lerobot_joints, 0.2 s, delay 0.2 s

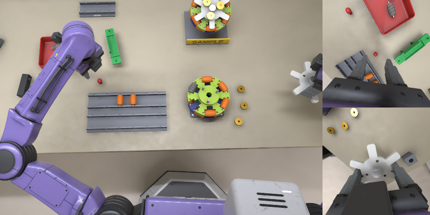R joints 124 62 74 100 -27 -126 17, 483 -309 167, 0 0 -100, 91 -42 0, 82. L joints 108 67 86 98 -44 -125 -52, 514 375 120, 8 9 -99, 81 -59 1, 47. Torso joints 580. Base. Camera 142 132 963, 29 1 -96, 5 -100 0
{"right_j1.pos": 124.5, "right_j2.pos": 61.8, "right_j3.pos": 73.8, "right_j4.pos": 100.3, "right_j5.pos": -26.9, "right_j6.pos": -126.3, "right_j7.pos": 17.3, "right_grip.pos": 87, "left_j1.pos": 107.9, "left_j2.pos": 67.2, "left_j3.pos": 86.1, "left_j4.pos": 98.0, "left_j5.pos": -44.4, "left_j6.pos": -124.8, "left_j7.pos": -52.2, "left_grip.pos": 50, "t1.pos": 580.1, "forward.pos": 0.0, "left.pos": 0.0, "turn_left.pos": 0.0}

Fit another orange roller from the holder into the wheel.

{"right_j1.pos": 124.5, "right_j2.pos": 61.8, "right_j3.pos": 73.8, "right_j4.pos": 100.3, "right_j5.pos": -26.9, "right_j6.pos": -126.3, "right_j7.pos": 17.3, "right_grip.pos": 79, "left_j1.pos": 116.2, "left_j2.pos": 68.5, "left_j3.pos": 76.6, "left_j4.pos": 112.3, "left_j5.pos": -36.3, "left_j6.pos": -119.9, "left_j7.pos": -5.2, "left_grip.pos": 50, "t1.pos": 580.1, "forward.pos": 0.1, "left.pos": 0.0, "turn_left.pos": 0.0}
